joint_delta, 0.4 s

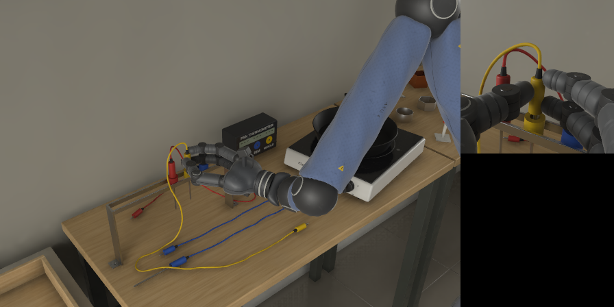R joints 151 2 -129 130 -75 -52 -51, 769 32 1068, 100 9 2, 9 -100 4, 7, tips 0 -15 175, 15 15 178, -15 14 178. Torso joints 344. Base. Camera 127 800 1727, 48 -69 -54, -83 -56 -1

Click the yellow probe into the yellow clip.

R498483487502498498525493t500533481i500472486m500472486 B500500500
